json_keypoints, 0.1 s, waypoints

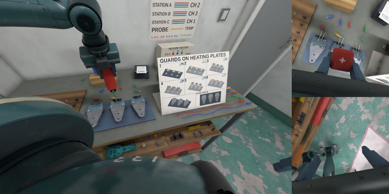R 346 -319 110, 0 0 -100, 0 -100 0, 110. L 338 354 241, 26 28 -93, 76 -64 2, 42. Base. Head 29 43. Camera 101 41 447, 64 36 -68, 49 -87 0
{"right": {"points": [345.7, -319.3, 229.9, 345.9, -254.4, 109.8, 345.7, -384.4, 109.9]}, "left": {"points": [307.0, 320.6, 351.6, 361.2, 334.4, 241.1, 314.0, 374.2, 240.1]}, "base": [0.0, 0.0, 0.000], "head": [0.513, 0.751]}

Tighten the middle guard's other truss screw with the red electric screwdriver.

{"right": {"points": [345.8, -319.6, 229.7, 346.1, -254.6, 109.7, 345.9, -384.6, 109.7]}, "left": {"points": [321.9, 303.1, 347.0, 374.2, 315.1, 236.8, 340.1, 351.7, 235.9]}, "base": [0.1, 0.0, 0.000], "head": [0.507, 0.751]}
